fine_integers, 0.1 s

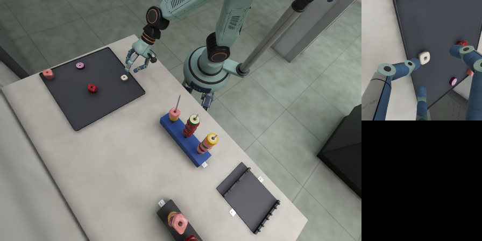R 273 -351 73, 51 -27 -82, 25 -86 44, 67, tips 0 -12 146, 50 29 147, -48 28 147. Base. Camera 773 -45 743, -44 0 -90, -32 93 16
27339,-35118,7272,26279,5116,6542,6713,0,-1166,14649,5001,2894,14680,-4771,2785,14702,0,0,0

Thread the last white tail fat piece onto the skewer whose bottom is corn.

27506,-35265,7171,26285,5107,6527,6707,0,-1165,14652,5020,2909,14680,-4767,2770,14702,5,16,0
